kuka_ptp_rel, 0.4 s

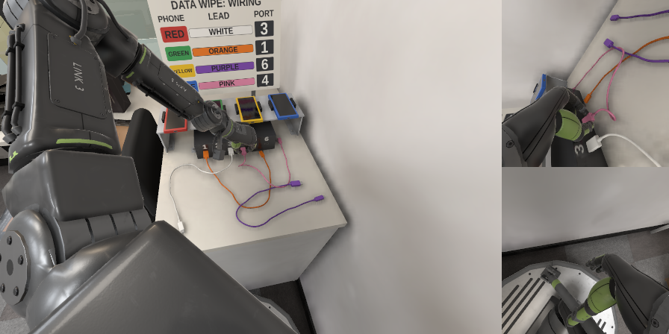R joints -18 2 1 28 26 -1 64, 43 -219 411, 13 57 -81, 9 -82 -57, 96, tips 15 -12 123, 21 106 124, 4 106 125, -13 107 122, -28 104 102. L joints -47 129 2 109 -11 -7 96, 469 366 922, 20 25 -95, -74 67 3, 3, tips 16 -35 124, 16 -61 125, 6 -45 62, -10 -43 55, -22 -42 51. Torso joints 468. Base. Head 37 50. Camera 81 46 1432, 52 38 -77, 60 -80 0

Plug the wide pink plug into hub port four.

R: PTP_REL {A1 -0.02, A2 -0.04, A3 0.13, A4 0.05, A5 -0.08, A6 -0.04, A7 -0.06}
L: PTP_REL {A1 -0.24, A2 -0.15, A3 0.26, A4 -0.70, A5 -0.03, A6 0.58, A7 -0.09}
L: GRIP(0.0)
